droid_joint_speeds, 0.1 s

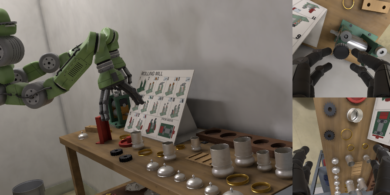R joints 45 -23 92 58 118 151 72, 380 -500 184, 14 -15 -98, 99 1 14, 126, tips 18 -74 147, 18 74 147, -18 74 147, -18 -74 147. L joints -24 38 56 17 46 -135 5, 626 -23 202, 9 4 -99, -37 93 0, 39, tips 18 28 146, 18 -27 146, -18 -28 146, -18 28 146. Torso joints 699. Base. Camera -193 -1706 430, 48 86 -16, 84 -51 -17

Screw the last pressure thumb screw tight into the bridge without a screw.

[0.00, 0.01, -0.05, 0.05, 0.00, 0.00, 0.00, 0.00, 0.000, 0.000, 0.000, 0.000, 0.000, 0.000, 0.000, 0.000, 0.000, 0.000, 0.000, 0.000, -0.02, 0.07, -0.03, -0.11, 0.02, -0.19, 2.30, 0.69, 0.000, 0.000, 0.000, 0.000, 0.000, 0.000, 0.000, 0.000, 0.000, 0.000, 0.000, 0.000, 0.008, 0.000, 0.000, 0.00]
